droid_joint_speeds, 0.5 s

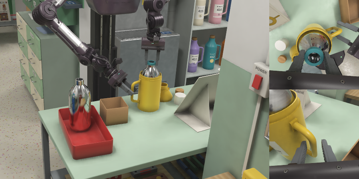R joints 60 48 -119 98 20 -13 67, 498 -79 112, 61 58 -54, 69 -73 0, 33. L joints 102 10 -115 86 -68 13 139, 492 19 251, 0 0 -100, -45 -89 0, 42. Torso joints 860. Base. Camera 1995 -845 924, -80 42 -43, 44 90 5

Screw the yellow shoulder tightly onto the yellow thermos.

[0.00, 0.00, 0.00, 0.00, 0.00, 0.00, 0.00, 1.00, 0.00, 0.00, 0.00, 0.00, 0.00, 0.00, -0.01, 0.44, 0.000, 0.000, 0.000, 0.000]
